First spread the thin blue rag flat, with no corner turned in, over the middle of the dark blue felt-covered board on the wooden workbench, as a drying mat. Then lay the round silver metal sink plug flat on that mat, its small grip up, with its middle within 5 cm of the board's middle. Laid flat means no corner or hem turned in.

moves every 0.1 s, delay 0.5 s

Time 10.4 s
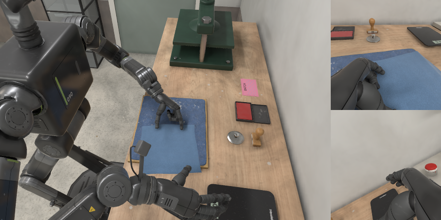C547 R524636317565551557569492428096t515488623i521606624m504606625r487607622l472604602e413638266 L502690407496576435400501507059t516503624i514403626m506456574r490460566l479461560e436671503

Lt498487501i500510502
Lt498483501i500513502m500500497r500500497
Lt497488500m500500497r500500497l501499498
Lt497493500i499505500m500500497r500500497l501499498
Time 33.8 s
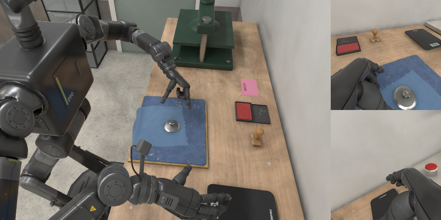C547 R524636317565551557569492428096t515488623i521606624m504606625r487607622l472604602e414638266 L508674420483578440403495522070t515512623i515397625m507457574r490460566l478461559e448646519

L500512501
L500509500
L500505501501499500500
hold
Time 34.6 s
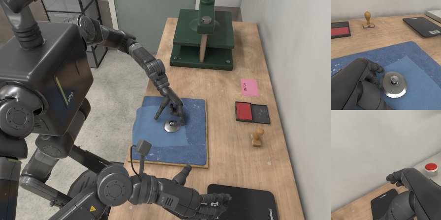C547 R524636317565551557569492428096t515488623i521606624m504606625r487607622l472604602e414638266 L502689413481578440402492520071t515512623i516397625m507457574r490460566l478461559e445656514

L506505500i497495498
L508504500i497497498
L509504500i496498499
L509504499
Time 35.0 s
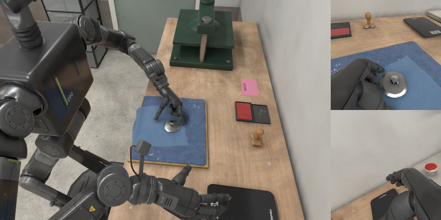C547 R524636317565551557569492428096t515488623i521606624m504606625r487607622l472604602e413638266 L502689413483579441402493519070t515512623i517397625m507457574r490460566l478461559e445656514

L509504499i496497498
L509504500i496498499
L509504500
L509504500i496499499
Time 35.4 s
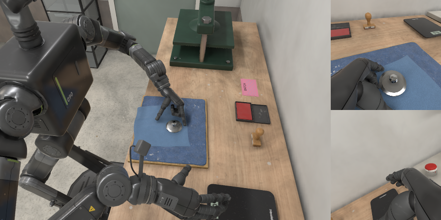C547 R524636317565551557569492428096t515488623i521606624m504606625r487607622l472604602e413638266 L504690413483579441402493519072t515512623i517394624m507457574r490460566l478461559e445657513

L508504500i496500500
L508504500i496500500
L508501500
L505492500i496500500
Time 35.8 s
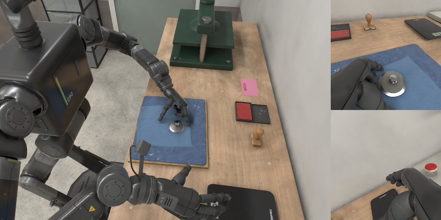C547 R524636317565551557569492428096t515488623i521606624m504606625r487607622l472604602e414638266 L507690412483579441402493520073t515512623i516393623m507457574r490460566l478461559e447657511

L502480502i496500499
L499465507
L496456514i502500500
L492454519i503497500
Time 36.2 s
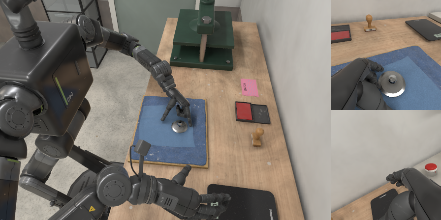C547 R524636317565551557569492428096t515488623i521606624m504606625r487607622l472604602e414638266 L510689412483579441402493520072t515512623i516394624m507457574r490460566l478461559e449658510

L491457521i503496499
L493467518
L495477513
L498488506
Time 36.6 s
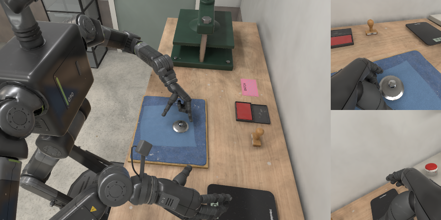C547 R525636317565551557569492428096t515488623i521606624m504606625r487607622l472604602e414638266 L511681413482579441402492519070t515512623i512398624m507457574r490460566l478461559e451655511

hold
hold
hold
hold
